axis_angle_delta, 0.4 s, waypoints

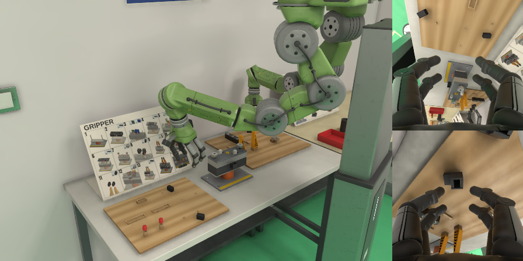R 515 -362 76, -10 14 -98, -83 -55 0, 43, tips 19 -30 147, 18 29 147, -18 29 147, -18 -29 147. L 386 308 189, -1 -26 -96, 100 -4 0, 59, tips 19 38 146, 18 -37 146, -18 -38 146, -18 37 146. Base. Camera -325 1133 762, 58 -71 -40, -78 -63 -2

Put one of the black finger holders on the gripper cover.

right position: 0.0 0.0 -0.4; rotation: 0.02 -1.00 0.02 0.2; gripper: 4.2; thumb: 0.0 0.0 0.0; index: 0.0 0.0 0.0; middle: 0.0 0.0 0.0; ring: 0.0 -0.1 0.0
left position: 0.0 0.0 0.0; gripper: 5.9; thumb: 0.0 0.0 0.0; index: 0.0 -0.1 0.0; middle: 0.0 0.0 0.0; ring: 0.0 0.0 0.0
base: 0.0 0.0 0.0
